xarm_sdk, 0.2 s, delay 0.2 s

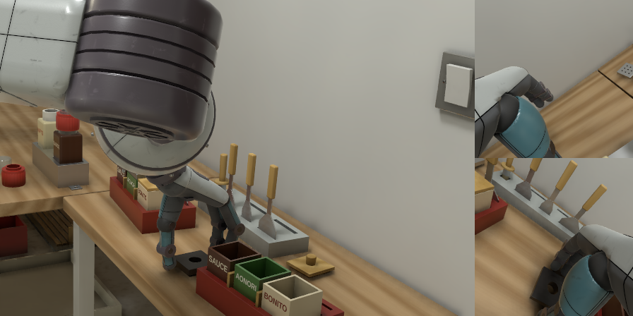R 654 -118 27, -1 0 -100, 99 14 -1, 68, tips 22 14 154, 30 102 155, 6 103 154. L 602 500 264, 0 0 -100, -100 0 0, 119, tips 21 14 152, 30 -130 154, 6 -130 154. Base. Camera 221 -1101 516, 43 85 -29, 90 -43 7
right.set_servo_cartesian([653.7, -117.8, 27.2, -179.6, 0.2, 98.1])
right.set_gripper_position(489)
right.move_thumb(21.6, 13.8, 153.6)
right.move_index(29.8, 101.9, 154.6)
right.move_middle(5.8, 103.4, 154.4)
left.set_servo_cartesian([602.1, 500.2, 264.2, 180.0, 0.0, -90.0])
left.set_gripper_position(850)
left.move_thumb(21.4, 13.5, 151.9)
left.move_index(29.9, -129.6, 153.6)
left.move_middle(5.8, -130.1, 154.5)
base.move(0.0, 0.0, 0.0)

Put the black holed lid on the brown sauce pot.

right.set_servo_cartesian([652.8, -117.3, 22.2, -179.6, 0.2, 98.2])
right.set_gripper_position(483)
right.move_thumb(21.7, 14.1, 153.6)
right.move_index(29.7, 101.7, 154.7)
right.move_middle(5.8, 102.4, 154.4)
left.set_servo_cartesian([602.1, 500.4, 264.2, 180.0, 0.0, -90.0])
